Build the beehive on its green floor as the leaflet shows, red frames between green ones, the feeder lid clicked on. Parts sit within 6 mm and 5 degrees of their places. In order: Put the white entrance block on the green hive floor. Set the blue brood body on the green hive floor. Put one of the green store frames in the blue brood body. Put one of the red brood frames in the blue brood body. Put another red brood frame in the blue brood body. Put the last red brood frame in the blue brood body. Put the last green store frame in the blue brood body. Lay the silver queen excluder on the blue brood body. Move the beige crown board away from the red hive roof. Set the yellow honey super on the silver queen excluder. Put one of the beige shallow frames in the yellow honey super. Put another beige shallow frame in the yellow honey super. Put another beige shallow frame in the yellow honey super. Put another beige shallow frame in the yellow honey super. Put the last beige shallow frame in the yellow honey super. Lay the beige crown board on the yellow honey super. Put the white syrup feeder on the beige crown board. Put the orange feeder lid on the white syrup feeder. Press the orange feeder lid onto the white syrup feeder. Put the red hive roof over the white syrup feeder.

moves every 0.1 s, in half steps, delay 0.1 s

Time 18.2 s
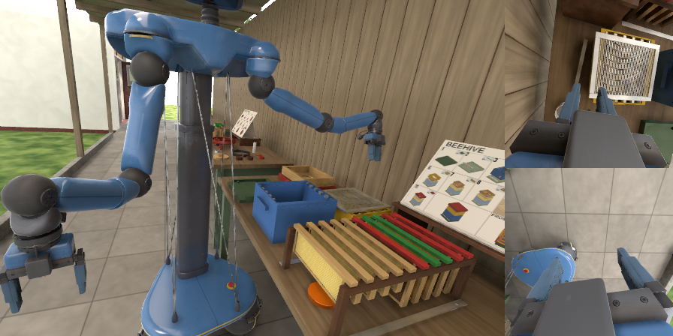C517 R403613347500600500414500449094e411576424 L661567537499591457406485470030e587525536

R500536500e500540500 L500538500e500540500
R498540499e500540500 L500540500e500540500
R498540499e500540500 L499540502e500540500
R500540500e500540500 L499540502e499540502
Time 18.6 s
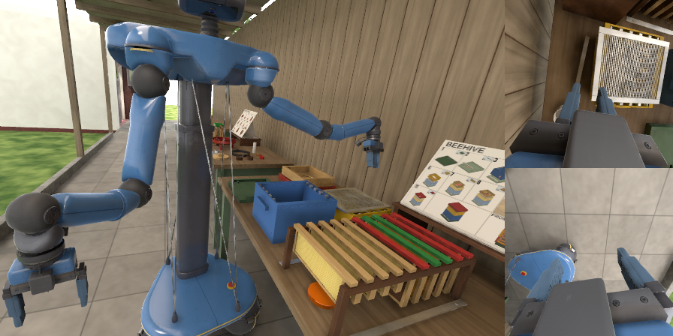C517 R403620347500600500414500449094e411583423 L661574537500591458406485470030e587531536

R500538500e500540500 L500538500e500540500
R499542502e500540500 L500540500e500542500
R500540500e500540500 L500538500e500542500
R500540500e500540500 L500540500e500542500
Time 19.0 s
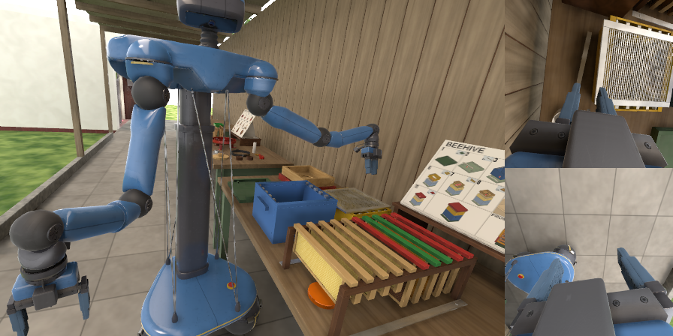C517 R403631347500600500414500449094e411594424 L661585537500591458406485470030e587543536

R500538500e500540500 L500538500e500540500
R500540500e500540500 L500540500e500540500
R500540500e500540500 L500540500e500540500
R500540500e500540500 L500540500e500542500
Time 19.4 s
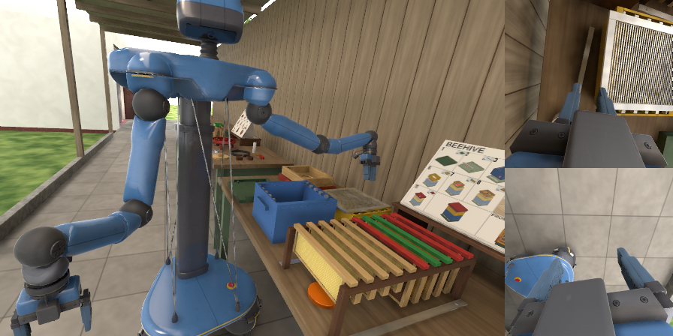C517 R403640347500600500414500449094e411603423 L661594537500591458406485470030e587552536

R500538500e500540500 L500538500e500542500
R500540500e500540500 L500540500e500542500
R500540500e500540500 L500540500e500540500
R500540500e500540500 L500540500e500540500
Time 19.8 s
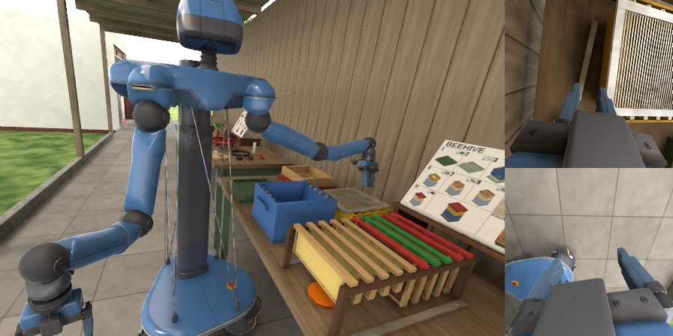C517 R403649347500600500414500449094e411612423 L661603537500591458406485470030e587561536

R500538500e500540500 L500538500e500542500
R500538500e500540500 L500536500e500542500
R500534500e501540498 L498534499e500540500
R500526500e499538498 L500528500e500536500
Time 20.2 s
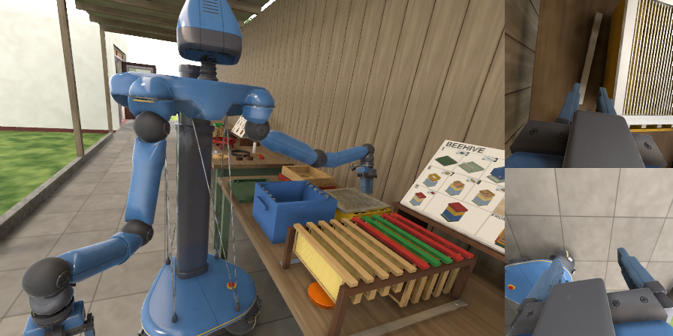C517 R403656347500600500414500449094e411619423 L661610537500591458406485470030e587568536

R498518499e499528498 L500520500e500526500
R498510499
hold
hold
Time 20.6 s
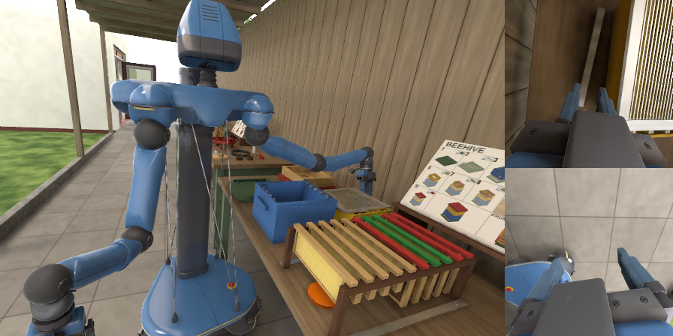C517 R403659347500600500414500449094e411625423 L661613537500591458406485470030e587573536

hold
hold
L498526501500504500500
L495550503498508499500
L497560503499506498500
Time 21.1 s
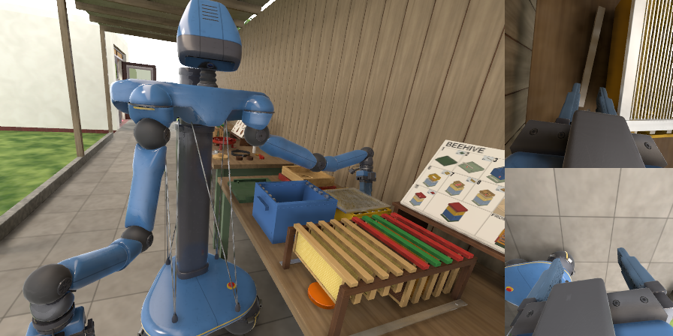C517 R403659347500600500414500449094e411625423 L661617537499590457405485472030e587574537

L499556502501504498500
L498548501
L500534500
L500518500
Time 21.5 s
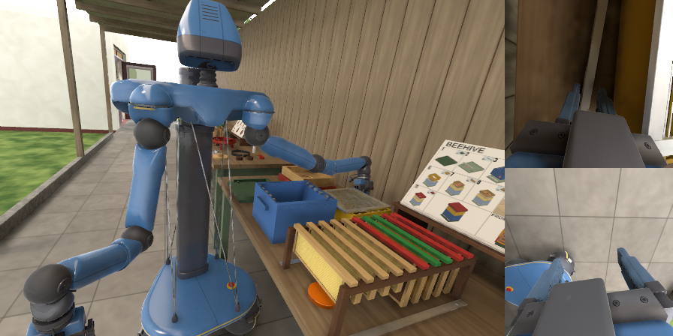C517 R403659347500600500414500449094e411625423 L661628538498590457404486475030e586575536

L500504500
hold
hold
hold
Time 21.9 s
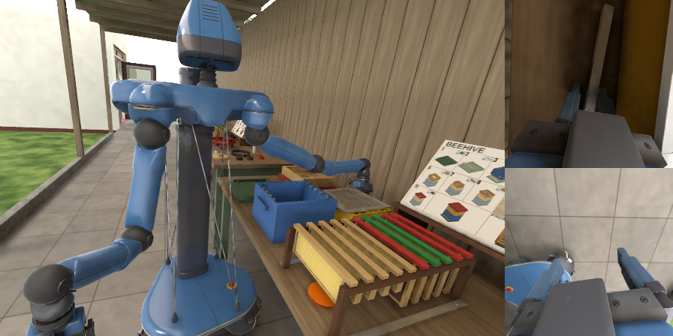C517 R403660347500600500414500449094e411625423 L661630538498590457404486474030e586575536

L493500519
L485498537
L482498543500502500500
L486498535
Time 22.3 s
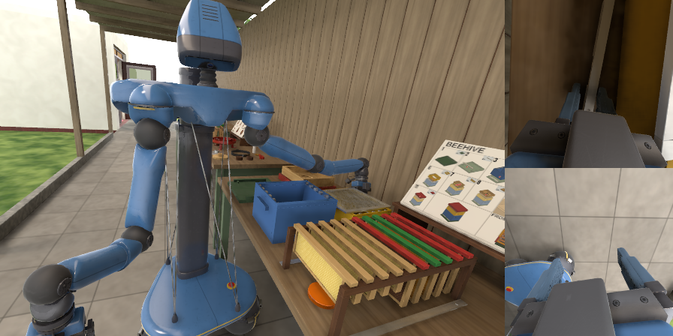C517 R403660347500600500414500449094e411625423 L659630543498590457404486475030e585575540

L492500521
hold
L498500499
hold
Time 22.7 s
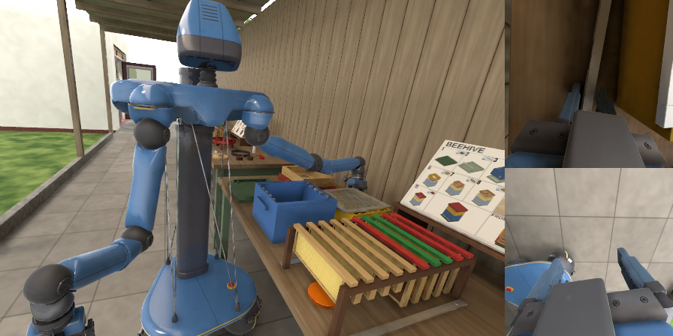C517 R403660347500600500414500449094e411625423 L657630546498590457404486475030e584575541

hold
L500498500500500500470
hold
hold
L500500500
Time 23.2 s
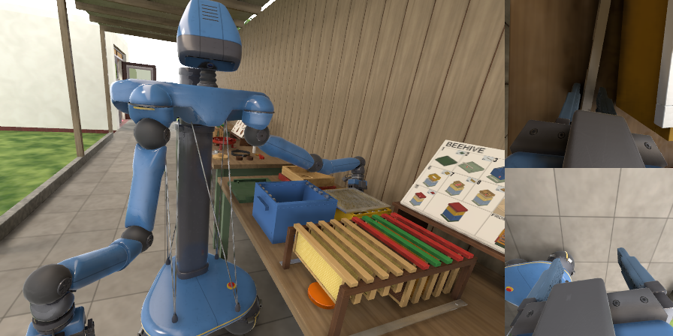C517 R403660347500600500414500449094e411625423 L657630546498590457404486475027e584575541

hold
hold
L500496500
L500472500500496500500
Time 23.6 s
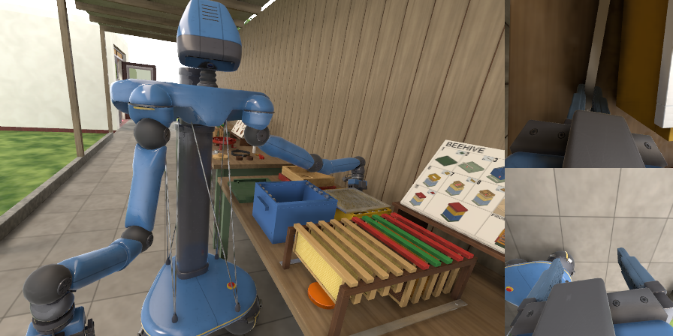C517 R403660347500600500414500449094e411625423 L657630546498590457404486475015e584575541

L502446501500492500500
L502434501500486500500
L500434500500482500500
L498460499500488500500
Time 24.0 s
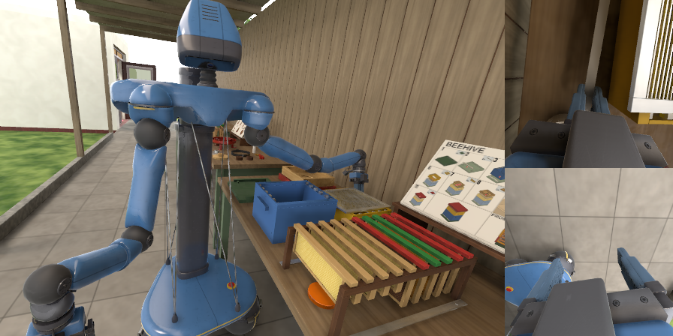C517 R403660347500600500414500449094e411625423 L657616547502591458407487466015e583577541

L500488500
L500500500498500501500
hold
hold
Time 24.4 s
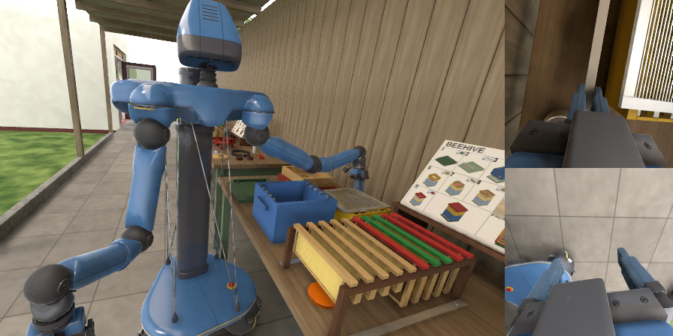C517 R403660347500600500414500449094e411625423 L657615546503590457408486464015e583577541

L500498500
R500498500 L500496500
R500490500e500492500 L500490500e500494500
R500482500e500484500 L500484500e500486500
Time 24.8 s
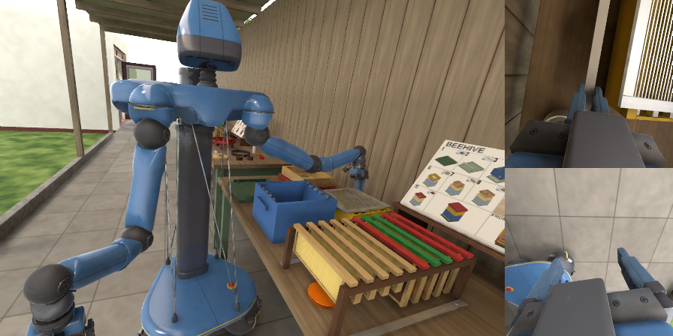C517 R403659347500600500414500449094e411625423 L657614546503590457408486464015e583577541

R500478500e499476502 L500478500e500478500
R499474502e499470502 L500472500e500472500
R499466502e499464502 L500466500e498466499
R500460500e500460500 L500460500e500462500
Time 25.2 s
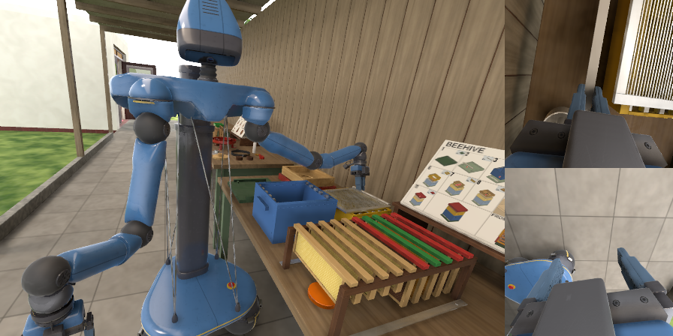C517 R403653347500600500414500449094e411620423 L657609546503590457408486464015e584572541

R500454500e501460498 L500454500e500460500
R500452500e499460498 L500452500e500460500
R500456500e501460498 L500454500e500460500
R500458500e500460500 L499456502e500460500
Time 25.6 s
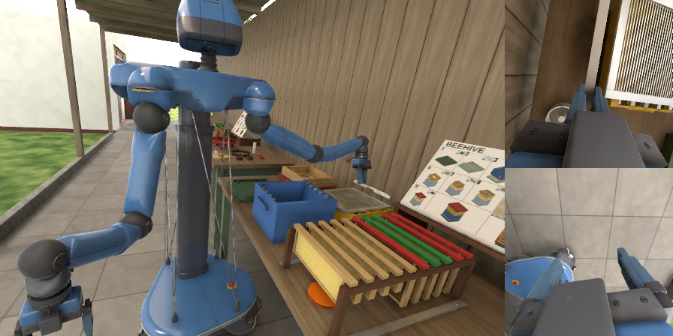C517 R403643347500600500414500449094e411611423 L657599546503590457408486464015e584563541

R500460500e500460500 L499460502e500462500
R500462500e500460500 L500462500e498462499
R500460500e500460500 L500460500e498462499
R500462500e500460500 L500462500e498462499
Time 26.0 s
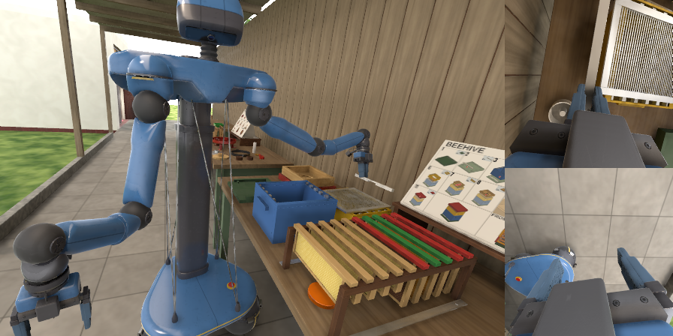C517 R403634347500600500414500449094e411602423 L657590547503590457408486464015e584554541

R498462499e500460500 L500460500e500462500
R500462500e500460500 L500462500e500462500
R500460500e500460500 L500458500e500462500
R500460500e500460500 L500460500e500462500
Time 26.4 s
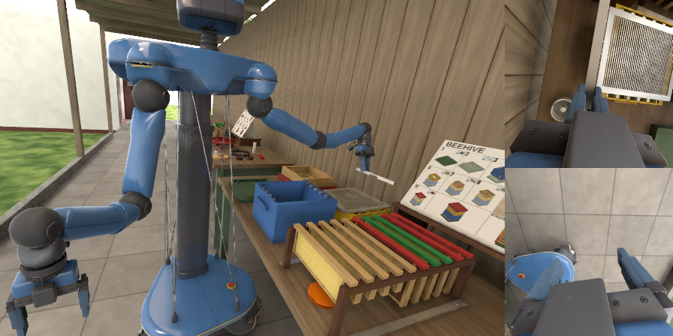C517 R403626347500600500414500449094e411593422 L657581547503590457408486464015e584545541

R500462500e500460500 L500462500e498462499
R500462500e499460502 L500462500e498462499
R499462502e499460502 L498462499e498462499
R499458502e500460500 L498458499e500460500
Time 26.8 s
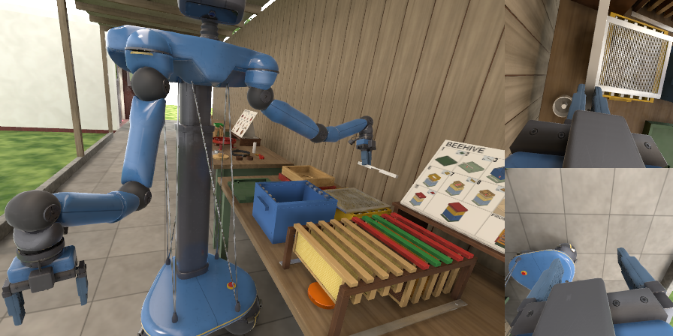C517 R403617347500600500414500449094e411585423 L657572546503590457408486464015e584536541

R498458499e500460500 L500456500e500460500
R499460498e501460498 L500458500e500460500
R500462500e500460500 L500462500e500462500
R500462500e500460500 L500462500e500462500
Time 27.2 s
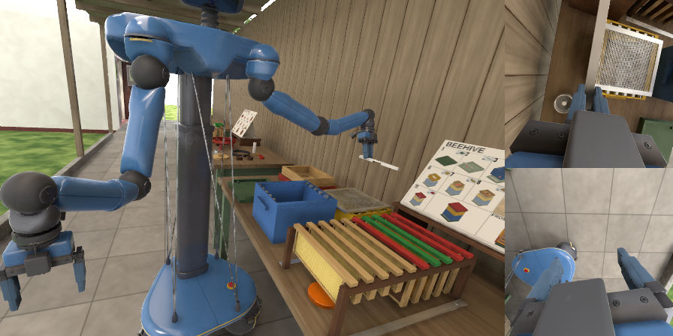C517 R403607347500600500414500449094e411573422 L657562546503590457408486464015e584525541

R500462500e500460500 L499462502e500462500
R500458500e500460500 L499458502e500460500
R500458500e500460500 L500458500e500460500
R500460500e500460500 L500460500e500462500
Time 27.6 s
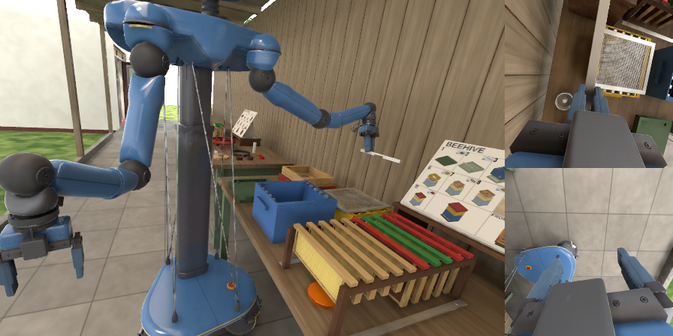C517 R403598347500600500414500449094e411565422 L657553547503590457408486464015e584516541

R500462500e500460500 L500462500e500462500
R500460500e500460500 L500460500e500462500
R500462500e500462500 L500460500e500462500
R500464500e499462502 L500462500e500464500
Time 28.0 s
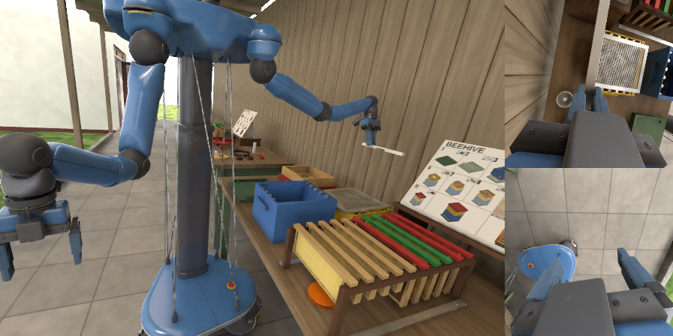C517 R403590347500600500414500449094e411558422 L657546546503590457408486464015e584510541

R499462502e499462502 L500462500e498464499
R499460502e500462500 L498460499e500462500
R498460499e500460500 L500460500e500462500
R498462499e500460500 L500462500e500462500
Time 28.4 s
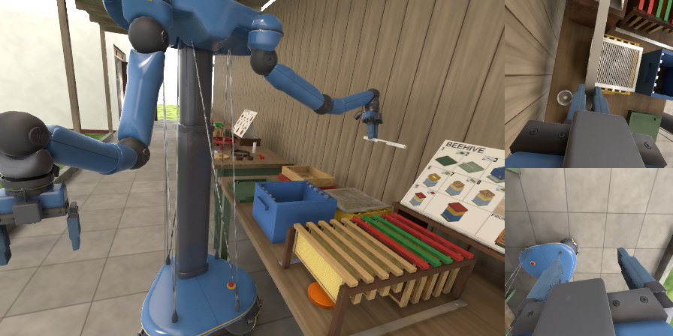C517 R403582347500600500414500449094e411550423 L657537546503590457408486464015e584501541

R500462500e500460500 L500460500e500462500
R500462500e500460500 L500460500e500462500
R500460500e500460500 L499460502e500462500
R500460500e500460500 L499460502e500462500
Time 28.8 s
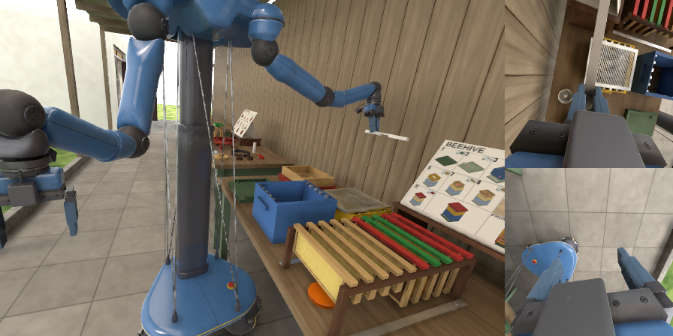C517 R403573347500600500414500449094e411541423 L657528546503590457408486464015e584493541

R500460500e500460500 L500460500e500462500
R500462500e500460500 L500460500e500462500
R500466500e499462502 L500464500e498464499
R500470500e501462502 L498470499e498466499
